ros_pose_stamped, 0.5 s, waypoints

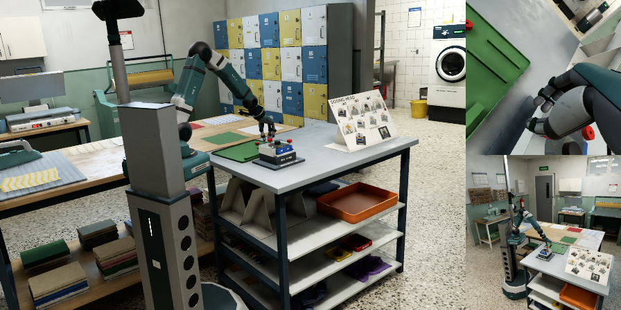R 570 -109 115, 0 0 -100, 97 -24 0, 20, tips 17 30 125, 24 65 125, 6 65 125. Base. Camera -1038 -1168 624, 74 60 -29, 61 -79 -8
pose: {position: {x: 0.5703, y: -0.1095, z: 0.1150}, orientation: {x: -0.787, y: -0.617, z: 0.002, w: 0.001}}
gripper: {position: 0.0203}
thumb: {thumb_x: 0.0169, thumb_y: 0.0298, thumb_z: 0.1245}
index: {index_x: 0.0236, index_y: 0.0651, index_z: 0.1252}
middle: {middle_x: 0.0064, middle_y: 0.0650, middle_z: 0.1254}
base: {forward: 0.0000, left: 0.0000, turn_left: 0.000}

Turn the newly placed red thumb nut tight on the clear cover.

pose: {position: {x: 0.5488, y: -0.1480, z: 0.1161}, orientation: {x: -0.812, y: -0.583, z: 0.000, w: 0.000}}
gripper: {position: 0.0217}
thumb: {thumb_x: 0.0159, thumb_y: 0.0288, thumb_z: 0.1245}
index: {index_x: 0.0235, index_y: 0.0655, index_z: 0.1251}
middle: {middle_x: 0.0062, middle_y: 0.0654, middle_z: 0.1248}
